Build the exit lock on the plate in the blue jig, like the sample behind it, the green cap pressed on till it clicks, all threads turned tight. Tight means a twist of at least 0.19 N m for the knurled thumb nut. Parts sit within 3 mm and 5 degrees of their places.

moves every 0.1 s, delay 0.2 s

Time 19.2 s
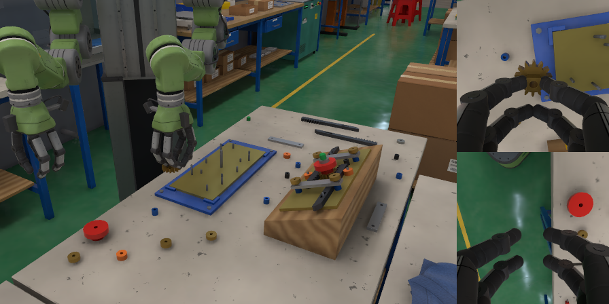C527 R398609444500600500584500446024t518480646i518520646m482520646r482480647e388572516 L466617466501600500564499577011t518514646i518487646m482495643r482506643e479571540

hold
hold
hold
hold
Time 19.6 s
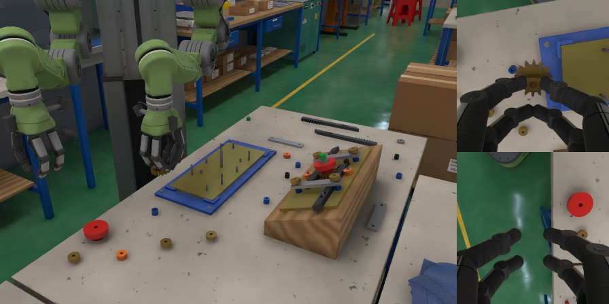C527 R398609444500600500584500446024t518480646i518520646m482520646r482480647e388572516 L461619466500600500565500576011t518514646i518487646m482495643r482506643e478571540

hold
R501499501 L501499500
L502499500
Le500520496
hold
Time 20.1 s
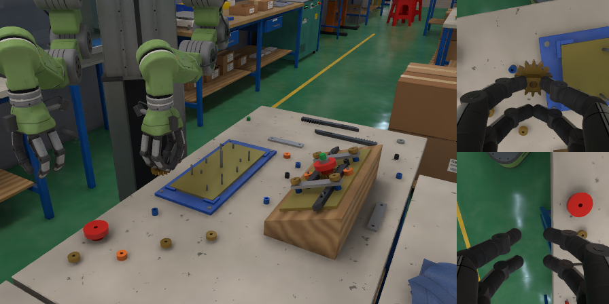C527 R398608444500600500584500446024t518480646i518520646m482520646r482480647e388572516 L462619466500600500565500576011t518514646i518487646m482495643r482506643e478571540

hold
B496501503
B484505510
R501499502 L500499503 B469510520
L501497507499500500500 B460513526
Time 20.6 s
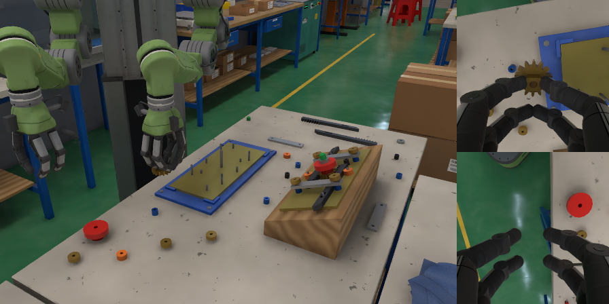C527 R399609444500600500584500446024t518480646i518520646m482520646r482480647e388572517 L462619466500600500565500576011t518514646i518487646m482495643r482506643e478571541

B459514526
B467511521
L500501497 B482506512
B493507507
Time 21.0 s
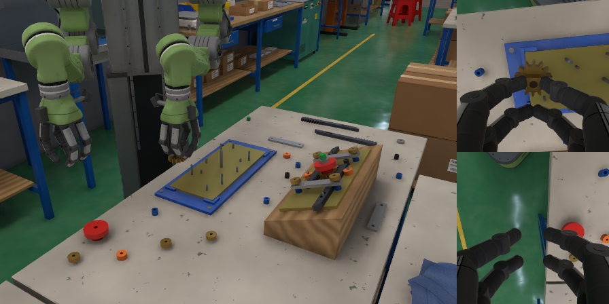C527 R410608459500600500588500452024t518480646i518520646m482520646r482480647e394572530 L471618486500600500559500581011t518514646i518487646m482495643r482506643e482571561

B493517511
B487530520
B482538526
B481539525
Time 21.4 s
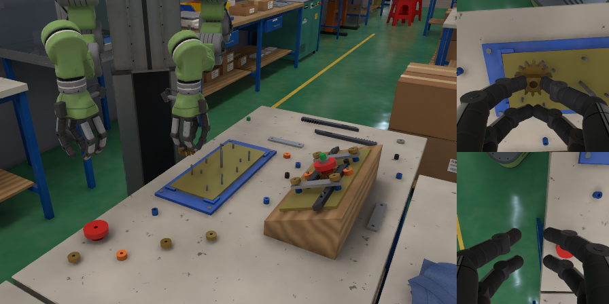C527 R416609464501600501590499455024t518480646i518520646m482520646r482480647e400572535 L477619493501600501556499583011t518514646i518487646m482495643r482506643e486572569

B484531520
B492515510
hold
hold
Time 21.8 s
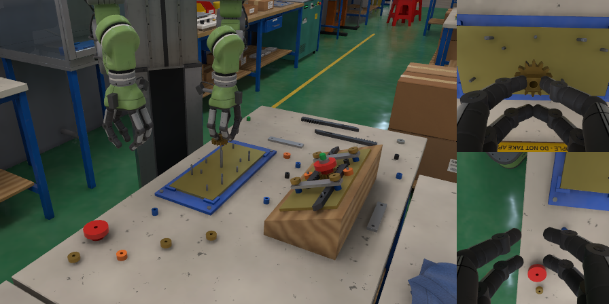C527 R442607478499600499593500462024t518480646i518520646m482520646r482480647e417572545 L500618511499600499550501586011t518514646i518487646m482495643r482506643e500571585

hold
hold
hold
hold
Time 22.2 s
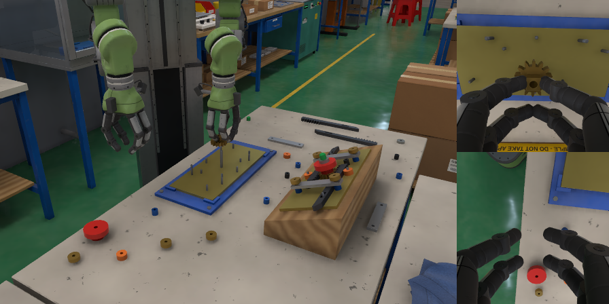C527 R438610474501600501593499462024t518480646i518520646m482520646r482480647e417572544 L497619507501600501550499586011t518514646i518487646m482495643r482506643e501571584

hold
hold
hold
L497507498
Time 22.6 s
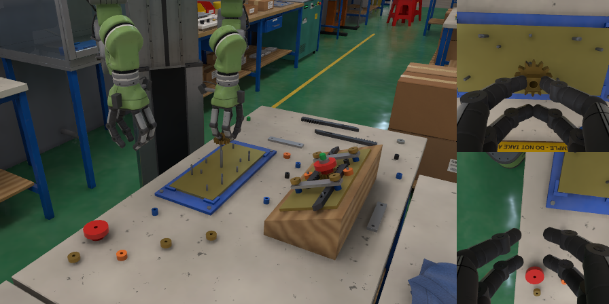C527 R441608477500600500593500462024t518480646i518520646m482520646r482480647e417572545 L499618510500600500550501587011t518514646i518487646m482495643r482506643e501571585

L498512499
L499509501
hold
hold
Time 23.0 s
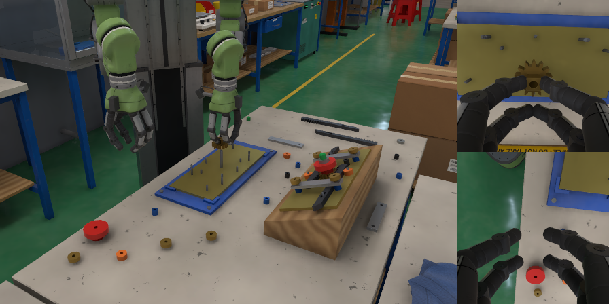C527 R440609475500600500593500462024t518480646i518520646m482520646r482480647e417572545 L498622508500600500550500587011t518514646i518487646m482495643r482506643e501573584

Re500499499 Le500507497
L500499500
hold
hold
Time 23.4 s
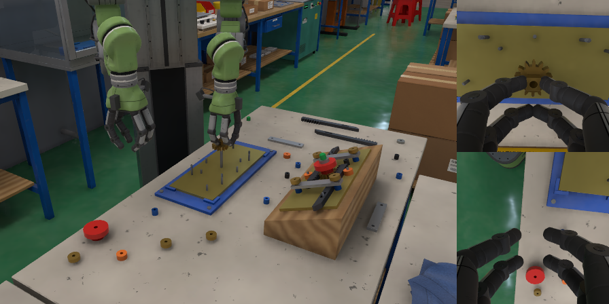C527 R440609476500600500593500462024t518480646i518520646m482520646r482480647e417572545 L498623509500600500550500587011t518514646i518487646m482495643r482506643e501575584

L502501502
L503502501
L502503501
L500503501
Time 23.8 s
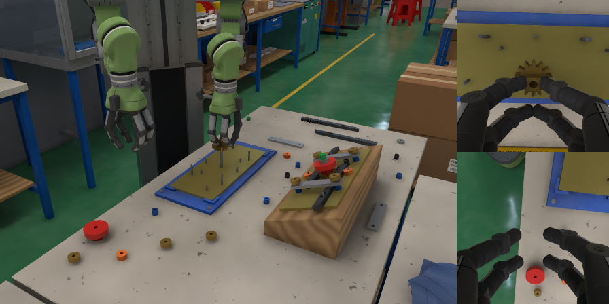C527 R440609476500600500593500462024t518480646i518520646m482520646r482480647e417572545 L498623508500600500550500587011t518514646i518487646m482495643r482506643e501575584

L500502501
L500502501
L500503501
L499504501
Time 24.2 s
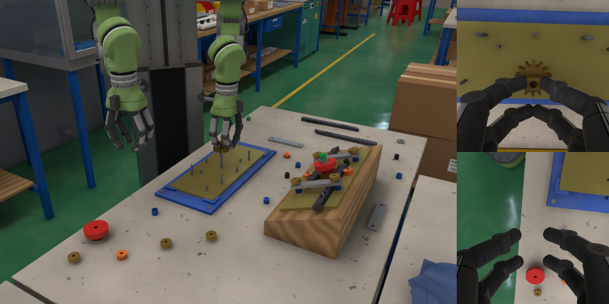C527 R440609476500600500593500462024t518480646i518520646m482520646r482480647e417572545 L499624508500600500550500587011t518514646i518487646m482495643r482506643e501576584

L499505501
L500505501
L500504501
L500504501
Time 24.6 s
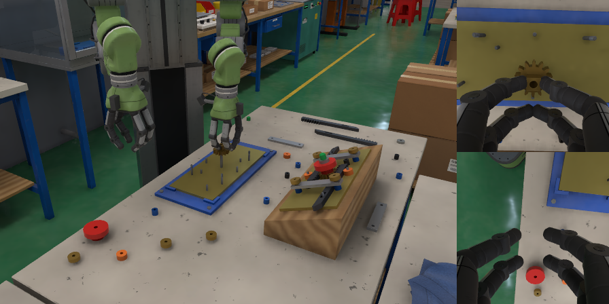C527 R440609476500600500593500462024t518480646i518520646m482520646r482480647e417572545 L499627508500600500550500587011t518514646i518487646m482495643r482506643e501577584

L500504501
L500504501
L500504501
L500504501
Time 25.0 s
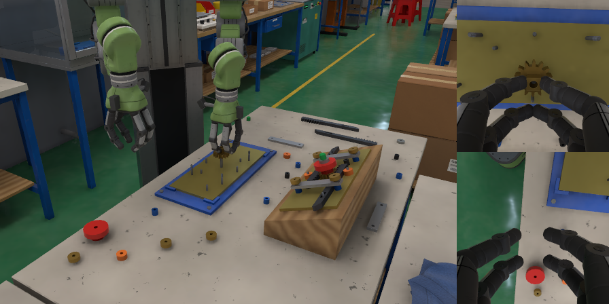C527 R440609476500600500593500462024t518480646i518520646m482520646r482480647e417572545 L499629508500600500550500587011t518514646i518487646m482495643r482506643e501578585

L500504501
L500504501
L500504501
L500504501
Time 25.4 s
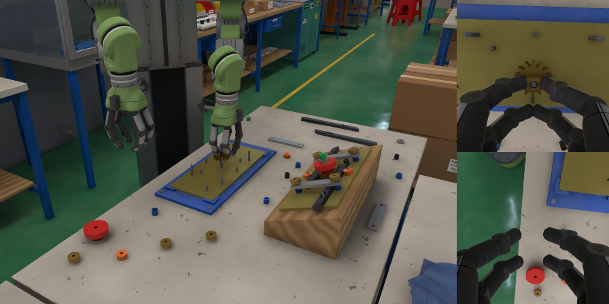C527 R440609476500600500593500462024t518480646i518520646m482520646r482480647e417572545 L499631508500600500550500587011t518514646i518487646m482495643r482506643e501579585

L500504501
L500504501
L500504501
L500504501
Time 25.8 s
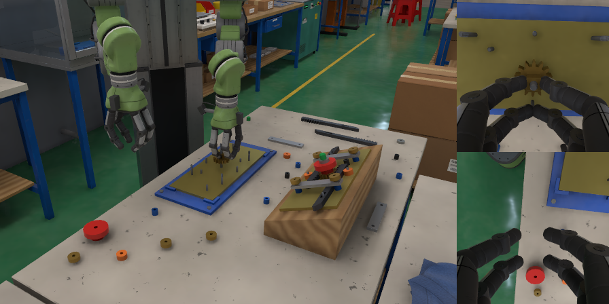C527 R440609476500600500593500462024t518480646i518520646m482520646r482480647e417572545 L499633508500600500550500587011t518514646i518487646m482495643r482506643e501580585

L500504501
L500505501
L500505501
L500504501
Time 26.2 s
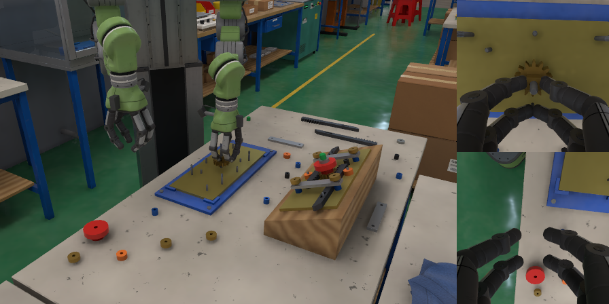C527 R440609476500600500593500462024t518480646i518520646m482520646r482480647e417572545 L499635508500600500550500587011t518514646i518487646m482495643r482506643e501581585

L500504501
L500504501t500490496i500513495m500507497r500492497
L500503501t500497499i500505499m500503499r500497499
L500501501t500501500i500499500m500499500r500501500
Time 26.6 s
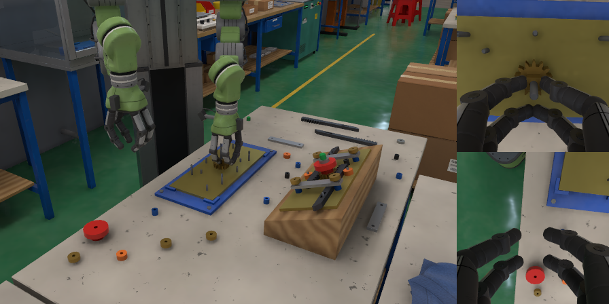C527 R440609476500600500593500462024t518480646i518520646m482520646r482480647e417572545 L499638508500600500550500587011t518514646i518487646m482495643r482506643e501582585

L500500501t500501500i500499500m500499500r500501500
Lt500502500i500498500m500498500r500502500
Lt500502500i500498500m500498500r500502500
Lt500505500i500495500m500493501r500506501
Li500494500m500491502r500508502
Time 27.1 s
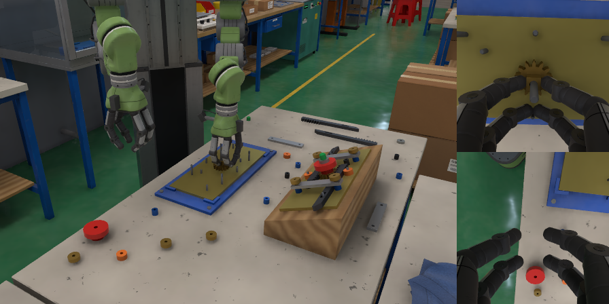C527 R440609476500600500593500462024t518480646i518520646m482520646r482480647e417572545 L499639508500600500550500587015t518516647i518485647m482493644r482509644e501583585

Li500494500m500491502r500508502
Lt500502500i500495500m500493502r500506502
L500500502t500501500m500495501r500504501
hold
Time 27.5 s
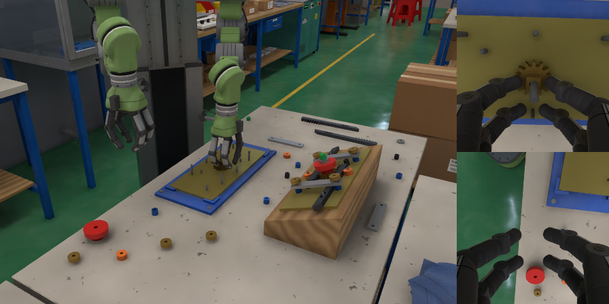C527 R440609476500600500593500462024t518480646i518520646m482520646r482480647e417572545 L499639508500600500550500587025t518520647i518480646m482484646r482516646e501583585

Lr500502500
Lt500499500
Li500500501
L500492501
L501479501500499499500i500501500
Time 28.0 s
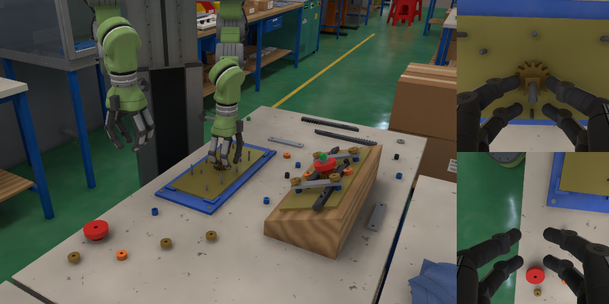C527 R440609476500600500593500462024t518480646i518520646m482520646r482480647e417572545 L499639509500600500550500587027t518521647i518478646m482480647r482520646e501583586

R507501503500501500500 L512471499500496499500i500502500
R519505506500502500500 L531471497500492500500
R533509509500503500500e510506500 L549478496500487500500i500502500
R547513512500504500500 L561487495500484500500
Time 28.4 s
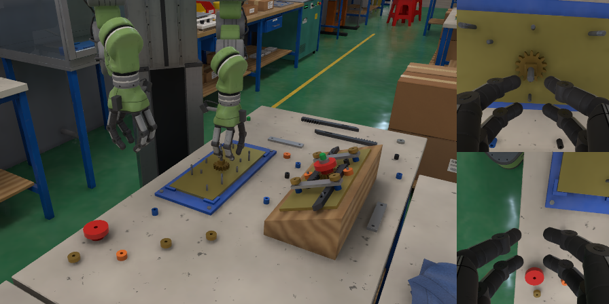C527 R442609476500600500592500461024t518480646i518520646m482520646r482480647e418572545 L503630508501600500546500589026t518520647i518479647m482480647r482520646e501579585

R556515515500505500500e518504500 L566493497500483500500
R559517516499506500500e510498501 L567494503500483500500e520502488
R560517516499507499500 L566494510500483499500
R561517517500506499500 L565494517500482499500
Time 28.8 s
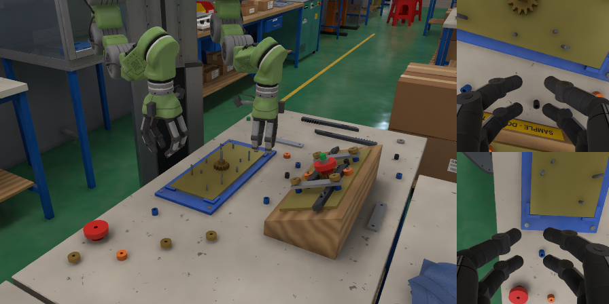C527 R463615481499600501589501455024t518480646i518520646m482520646r482480647e424575544 L529625506499600500524500597024t518520647i518480647m482480647r482520646e508575580

R561516516500506499500 L564494520500482499500
R561517516499506499500 L563495521500482499500
R561517516499506498500 L563495521500482499500
R560517516499506498500 L564497521500482498500
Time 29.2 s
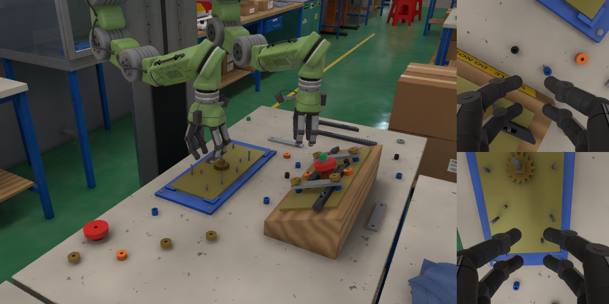C527 R490623488498600501585502447024t518480646i518520646m482520646r482480647e436576542 L557622513499600500498500600024t518520647i518480647m482480647r482520646e517574578

R560517516499506498500 L563502521500481498500
R560517516499506498500 L562508520500481499500
R556516515500506498500 L562513520500481499500
R550514513500506498500 L561516520500481498500
